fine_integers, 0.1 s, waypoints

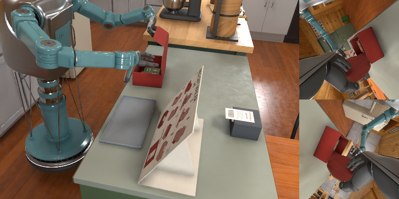R 661 -181 179, 84 44 -33, -46 89 0, 50, tips 15 15 124, 22 79 126, 4 80 125. L 662 182 177, 83 -44 -33, 47 88 -1, 49, tips 15 -14 125, 21 -79 125, 4 -79 125. Base. Camera 788 -1330 739, -10 82 -56, 99 14 4
66059,-18075,17945,-4592,18631,3221,4952,1542,1484,12429,2152,7907,12561,403,7965,12544,66220,18229,17706,4595,18690,-3320,4927,1516,-1448,12458,2084,-7855,12519,371,-7894,12503,0,0,0

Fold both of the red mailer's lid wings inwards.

66698,-18133,17680,-4561,18627,3236,5001,1555,1470,12428,2146,7901,12563,396,8024,12537,66689,18129,17617,4584,18671,-3285,4959,1471,-1401,12381,2081,-7875,12520,375,-7912,12507,3,1,0
